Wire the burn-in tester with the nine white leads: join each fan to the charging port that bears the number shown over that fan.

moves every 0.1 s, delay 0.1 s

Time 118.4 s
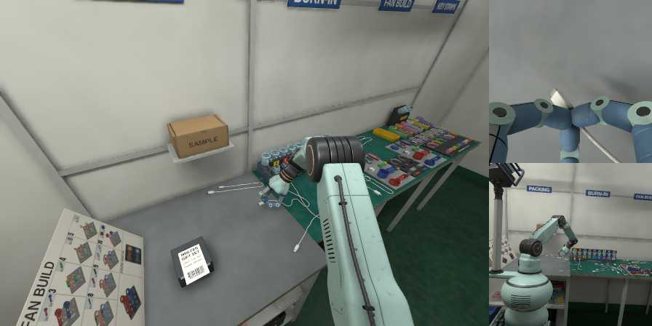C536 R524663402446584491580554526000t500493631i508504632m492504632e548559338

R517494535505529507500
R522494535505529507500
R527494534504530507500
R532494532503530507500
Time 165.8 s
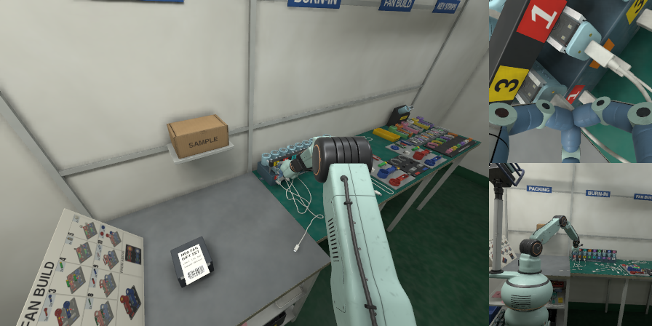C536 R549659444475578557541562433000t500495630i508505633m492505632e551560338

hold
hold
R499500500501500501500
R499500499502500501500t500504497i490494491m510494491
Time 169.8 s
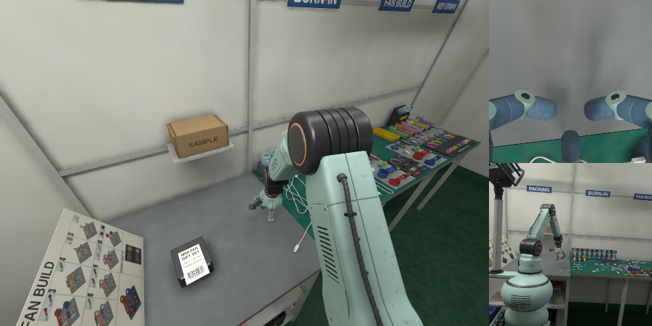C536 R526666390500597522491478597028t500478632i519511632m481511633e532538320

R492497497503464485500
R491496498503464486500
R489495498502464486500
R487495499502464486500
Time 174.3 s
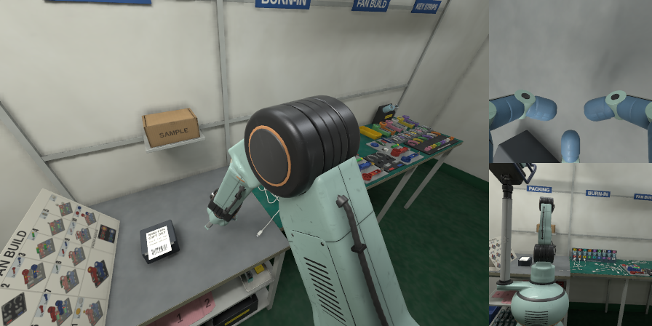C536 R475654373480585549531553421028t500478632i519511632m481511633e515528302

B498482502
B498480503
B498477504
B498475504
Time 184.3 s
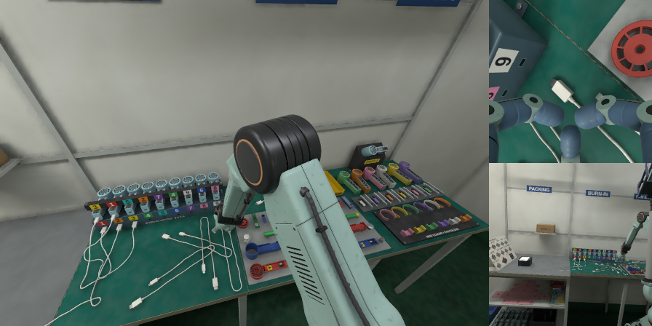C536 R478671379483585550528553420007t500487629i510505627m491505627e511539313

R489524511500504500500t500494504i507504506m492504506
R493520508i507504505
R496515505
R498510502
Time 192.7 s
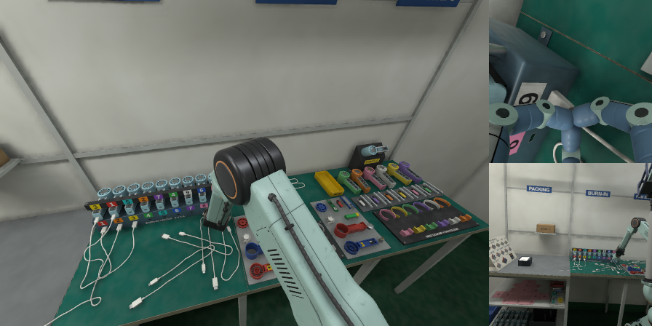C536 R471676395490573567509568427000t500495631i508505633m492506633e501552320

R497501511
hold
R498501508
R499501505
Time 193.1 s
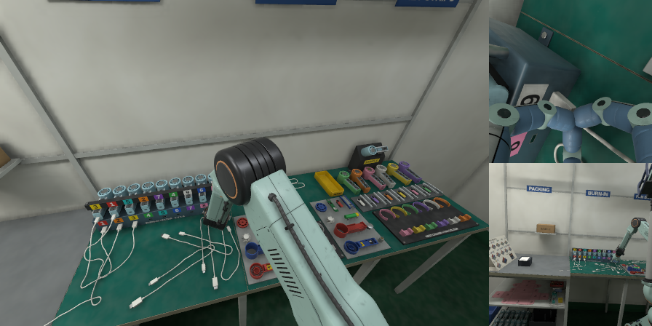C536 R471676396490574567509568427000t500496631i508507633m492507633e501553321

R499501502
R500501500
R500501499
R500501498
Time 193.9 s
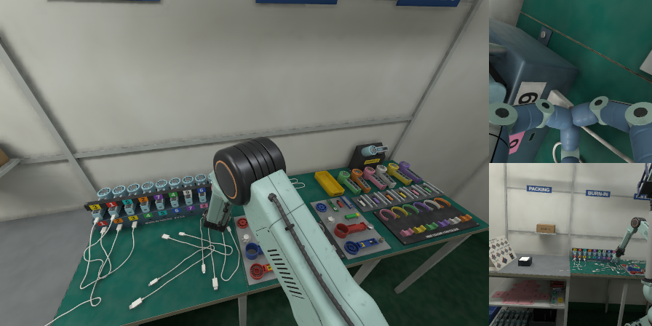C536 R471676394490573568509568428000t500494632i508504634m492504633e501552319

R500500499504500501500t500496499i499499496m501500496
R500500499506500501500t500490501i506504499m495504499
R500500498508500501500t500490502i507505500m493505500
R500499497508500501500t500493502i507505501m494504501
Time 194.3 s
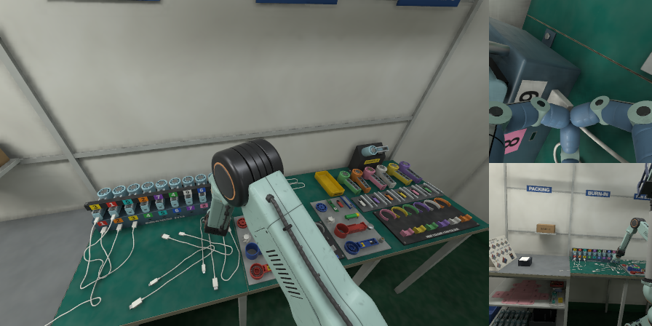C536 R471676394489568573508573433006t500488632i510505632m491506631e501553319

R501499495508500501500t500491501i508505501m492505501
R501499494507500501500t500493500
R501498492505500501500
R502496491503501501500m498501500
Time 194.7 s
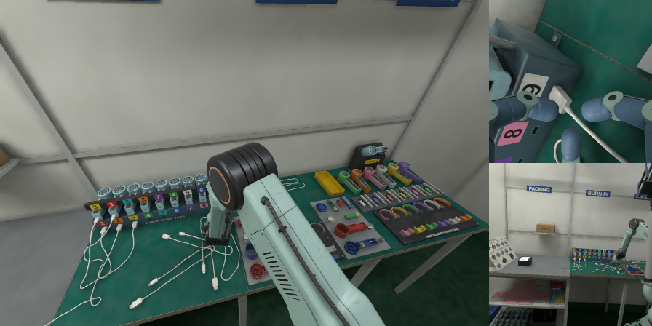C536 R471675392488559580507580441026t500478633i518510633m482511633e498555319

R503494490
R502494490501500500500
R501497494
hold
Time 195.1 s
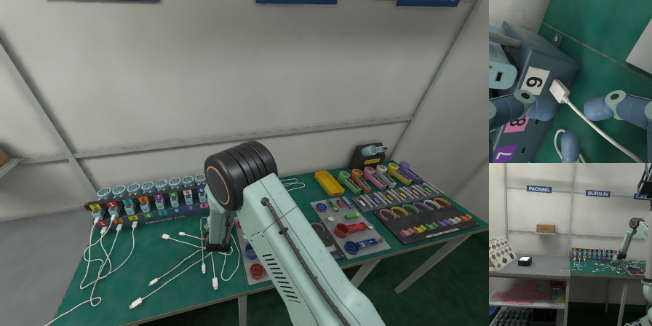C536 R472673388488557581506582443028t500477633i519511633m481511633e498553318

hold
R501493496
R500486490499499499500
R498483486496496495500
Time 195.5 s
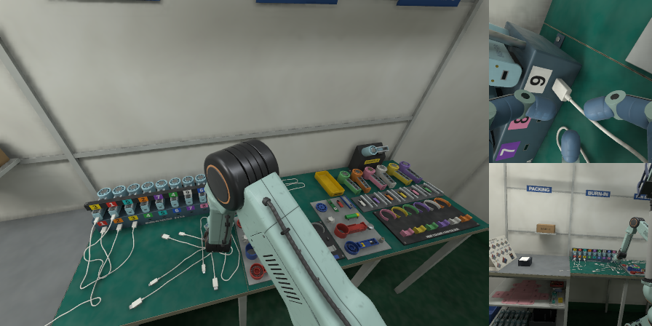C536 R473670386488557581506582443028t500477633i519511633m481511633e498552316

R494486486493493492500
R488495488489489489500
R481503490486483487500
R472506490485476487500
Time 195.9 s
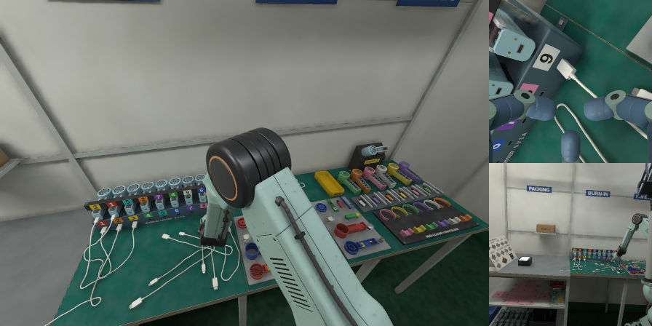C536 R468667381486569571525572435028t500477633i519511633m481511633e501544311

R466505489484472488500
R463500487486470492500
R462494486488469496500
R463490485490469498500
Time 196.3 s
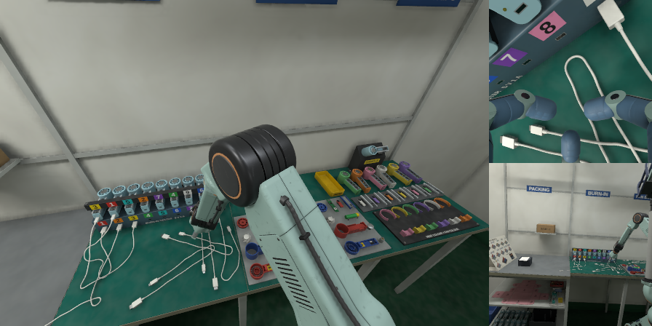C536 R453668374472584546561552441028t500477633i519511633m481511633e502542310

R462485486492469502500
R461485487495471505500
R462488490497475506500
R471497494498483504500
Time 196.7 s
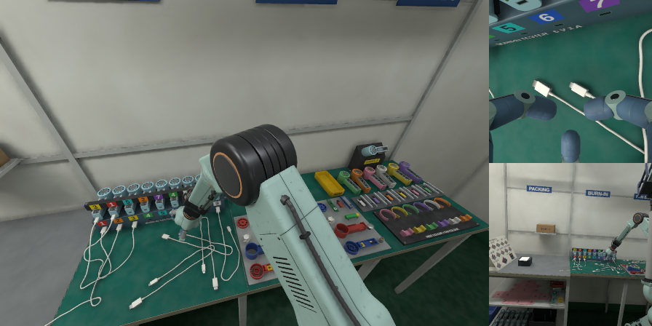C536 R436663367455587521580550467028t500477633i519511633m481511633e503542311

R481506498499491503500
R490507500500496502500
R496504500
hold
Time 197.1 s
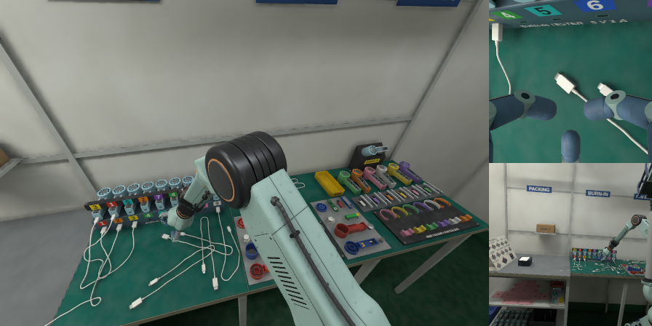C536 R429664366449585514582553477028t500477633i519511633m481511633e500546313

hold
R498504501500499500500t500504500i497498500m503498500
R494509501500498500500t500506497i493496496m507496496
R491515500500497500500t500504500i497498500m503498500
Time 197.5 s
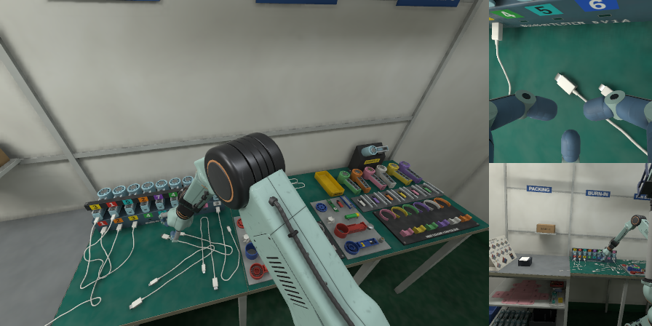C536 R428666366449585514582553478025t500479633i518510633m482511633e499547313

R489519499500496500500t500507496i491494494m509495494
R487523500500495500500t500498501i501500501m499500501
R486525500500495500500t500499501i502501501m498501502
R488524501i504503503
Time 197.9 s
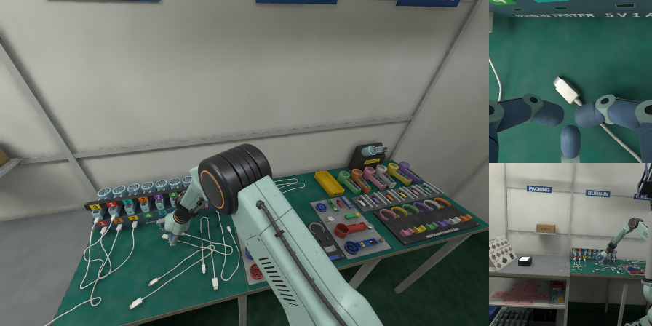C536 R423674366448585510583553483014t500483631i512507630m488507630e495554316

R492520501500498501500
R496513500
R498509500500500500500
hold
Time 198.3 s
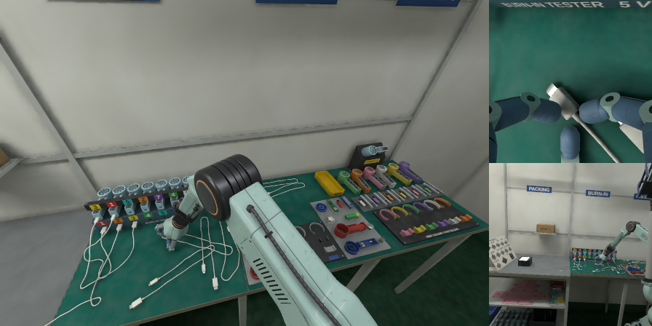C536 R420681366448585508584553486019t500482632i515509632m485508632e492562319

hold
hold
R498503501m499502501
R498501501t500505500i496499501m503500501
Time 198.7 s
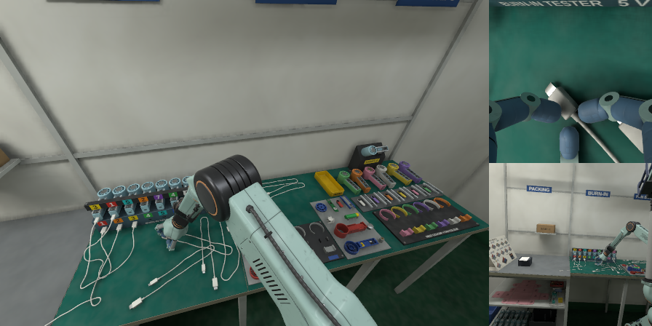C536 R420682366448585508584552485019t500482632i515508632m485508632e491562319

Rm504499501
Rt500505500
Rt500504500i495498500m504498500
Rt500504500i495498500m505498500
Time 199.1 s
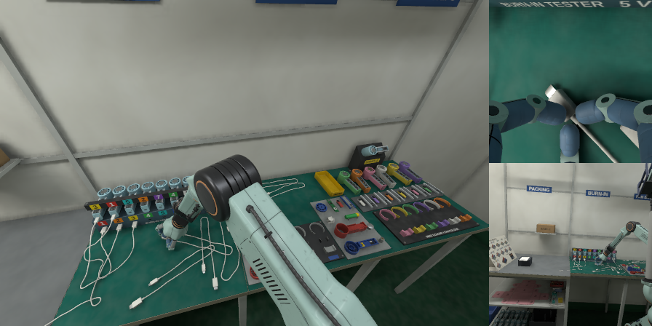C536 R420682366448585508584553485011t500487632i512507633m487507633e491562319

Rt500504500i495498500m505498500
Rt500504500i500500499m500501500
R499501500t500501499i497498498m503499498
Rt500503498i494496496m506497496
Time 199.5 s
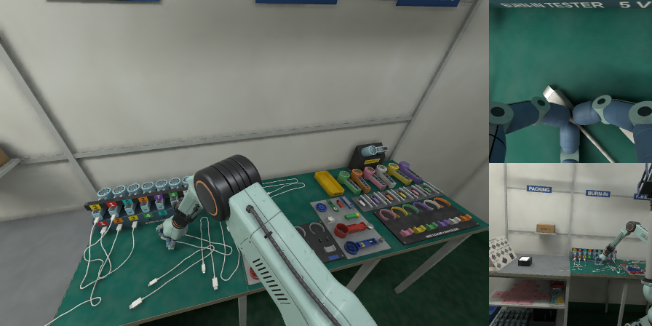C536 R420681366448585509584553485006t500491633i510506633m489506633e491562319

hold
Ri493497496
R500500500t500502499m506497496
Rt500503499i494497496m506497496
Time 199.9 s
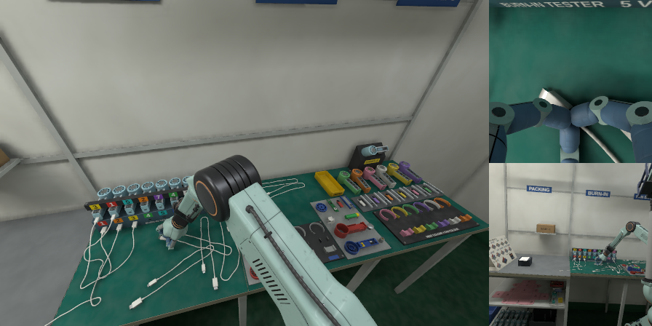C536 R420682366448585509584553485001t500493631i508504632m491504632e491562319

R500499501i493497495m507497495
R500498500m506497496
R503496499
R507494499
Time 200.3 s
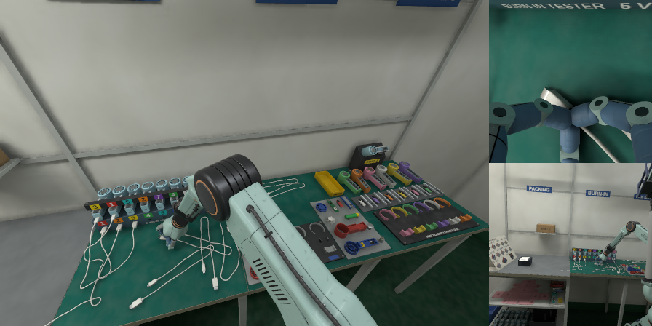C536 R420681366448585509584553485001t500493631i508504632m491504632e492562319

R510489499
R511484498m506497496
R509484498
R506487499
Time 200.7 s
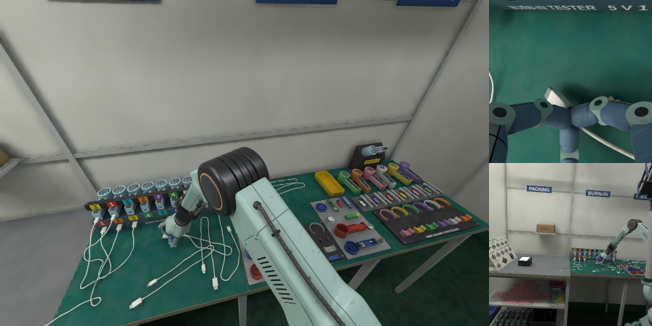C536 R424676366448585509584553485000t500493631i508504632m491504632e494557318

R503493499
hold
R500500500
hold
R500498500
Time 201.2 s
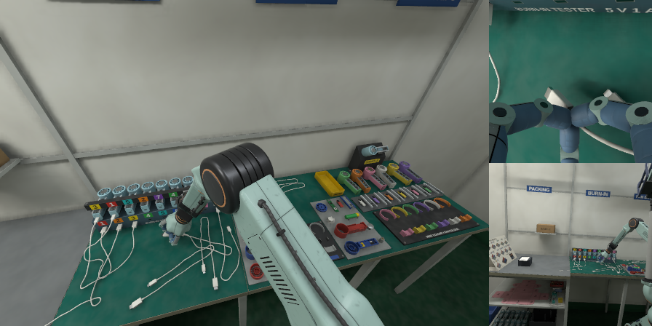C536 R425673365448585509584553485000t500493631i508504632m492504632e496554317

R499493501500501500500
R497486501500502500500
R494482503501506501500
R490483504501511502500
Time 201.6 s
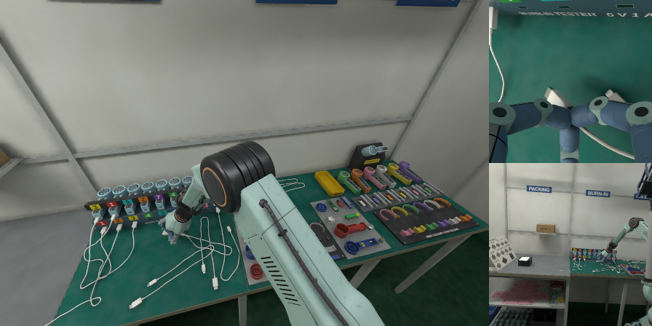C536 R425670366448585509583553484000t500493631i508504632m491504632e497552315

R485489506501516503500
R481495508502521504500
R481501508502525504500
R483504507502527504500t500503498m507497495
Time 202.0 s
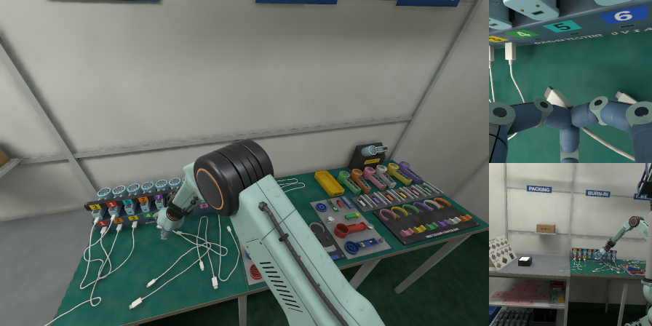C536 R419665369448583523575556467000t500493631i508504632m491504632e494550312

R486505505503529505500t500504498i492496495m508496495
R489505502503531505500i491495494m509496494
R494505498503532505500t500505497i490495493
R500506496504531505500
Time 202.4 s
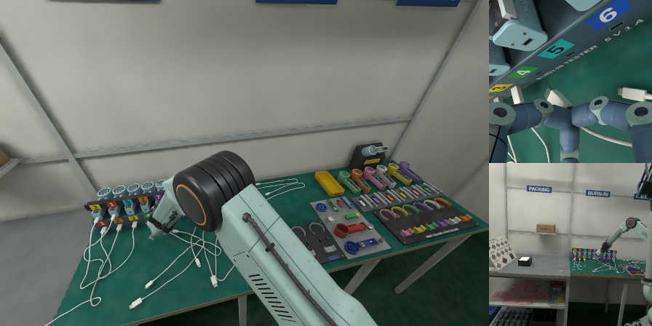C536 R413667372458578546551562441000t500493631i508504633m492504632e487553307

R503507496504528505500m509495493
R503508499504525504500
R502512506503519502500
R500514512502513501500t500504498i491496494m508496495
